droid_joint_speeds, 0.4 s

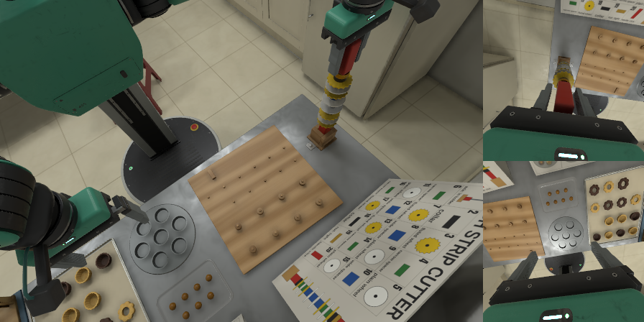R joints 106 27 -88 89 -76 99 -116, 603 -92 1047, 0 0 -100, 0 -100 0, 110. L joints 105 63 -83 90 97 -110 -153, 580 454 1063, 1 0 -100, -1 -100 0, 46. Torso joints 531. Camera 816 95 1457, -42 15 -90, 57 81 -13

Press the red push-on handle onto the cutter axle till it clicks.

[0.00, 0.00, 0.00, 0.00, 0.00, 0.00, 0.00, 0.00, 0.05, -0.04, 0.03, -0.06, 0.01, -0.08, -0.01, 0.58, 0.000]
